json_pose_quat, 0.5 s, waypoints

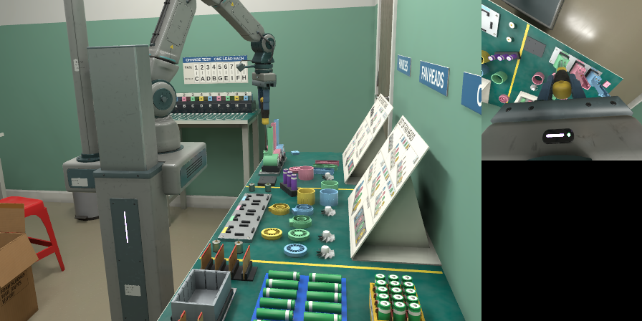R 403 -289 1059, 0 1 -100, 84 54 1, 31. Base. Camera -1285 -549 1285, 95 20 -24, 20 -98 -4
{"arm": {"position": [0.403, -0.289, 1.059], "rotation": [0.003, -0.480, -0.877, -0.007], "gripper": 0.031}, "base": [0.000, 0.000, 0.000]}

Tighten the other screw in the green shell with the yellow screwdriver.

{"arm": {"position": [0.403, -0.289, 1.053], "rotation": [0.002, -0.542, -0.840, -0.006], "gripper": 0.000}, "base": [-0.001, 0.000, 0.000]}
